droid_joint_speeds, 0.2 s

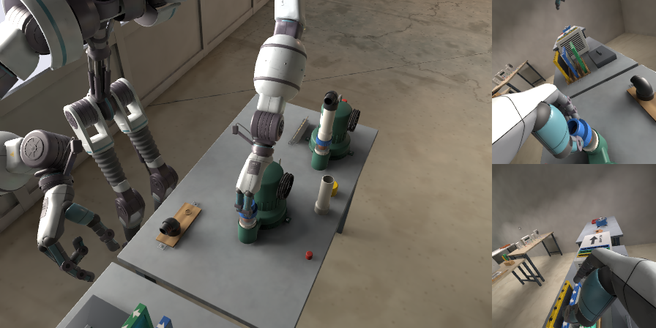R joints 21 66 3 127 22 -79 123, 663 -500 417, 74 21 -64, 26 -96 -1, 35, tips 21 20 153, 22 96 155, 9 55 93. L joints 123 22 -139 100 96 -8 4, 672 -30 172, 1 0 -100, -39 92 0, 32, tips 21 -30 153, 33 -83 154, 9 -83 153. Torso joints 514. Base. Camera 1170 -658 1125, -45 55 -70, 77 64 1

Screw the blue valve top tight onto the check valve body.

[-0.05, 0.00, 0.05, -0.02, 0.01, 0.04, 0.00, 0.70, 0.000, 0.000, 0.000, 0.000, 0.000, 0.000, 0.000, 0.000, 0.000, -0.36, 0.29, 0.56, -0.10, 0.47, -0.52, -1.07, 0.85, 0.000, 0.000, 0.000, 0.000, 0.000, 0.000, 0.000, 0.000, 0.000, 0.000, 0.000, 0.000, 0.00]
